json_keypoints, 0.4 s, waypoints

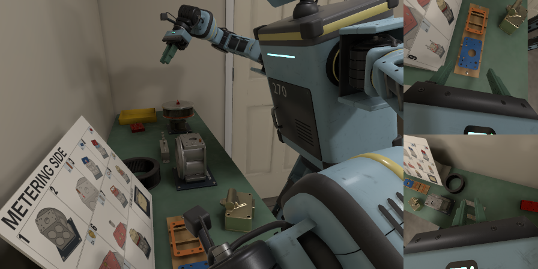R 470 -274 1207, 53 34 -78, 53 -85 -1, 17. L 477 490 928, 2 -65 -76, -100 -2 -1, 79. Base. Camera 532 753 1276, -18 -92 -35, -98 20 -3
{"right": {"points": [405.6, -314.9, 1299.9, 459.9, -258.5, 1206.9, 479.6, -290.4, 1206.7]}, "left": {"points": [474.7, 566.9, 1019.3, 427.3, 488.6, 927.3, 526.3, 490.4, 928.0]}, "base": [0.0, 0.0, 0.000]}

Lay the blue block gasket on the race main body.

{"right": {"points": [405.9, -322.8, 1303.0, 461.2, -265.4, 1211.3, 481.3, -297.1, 1211.3]}, "left": {"points": [474.6, 566.8, 1019.8, 427.4, 488.6, 927.5, 526.4, 490.7, 928.2]}}
